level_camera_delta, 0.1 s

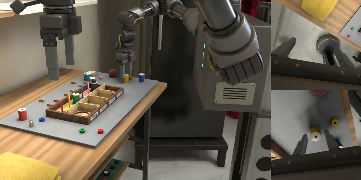R -41 489 1506, 0 100 0, 59 0 81, 48. L -162 197 654, 0 100 0, 8 0 100, 110. Camera 549, 1 36 93, 100 -2 0

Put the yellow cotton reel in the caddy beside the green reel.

R500508500 L500500500
